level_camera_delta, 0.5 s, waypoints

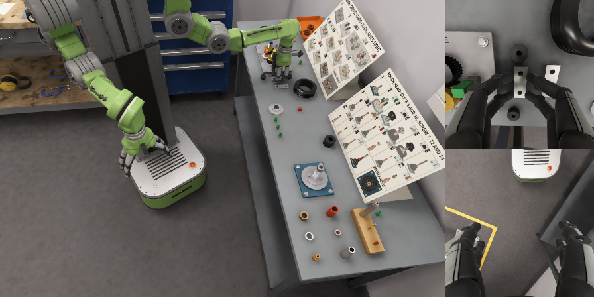R -229 787 472, 0 100 0, 83 0 56, 126, tips 18 -74 147, 18 74 147, -18 74 147, -18 -74 147. L 294 939 1048, 0 100 0, 12 0 -99, 20, tips 19 18 147, 18 -18 147, -18 -18 146, -18 17 146. Base. Camera 1761, 2 83 55, 100 -2 0

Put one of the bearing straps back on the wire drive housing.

Ri500500500m500500500r500500500 L501504500500500500495t500499500i500505500m500504500r500500500 B500500500
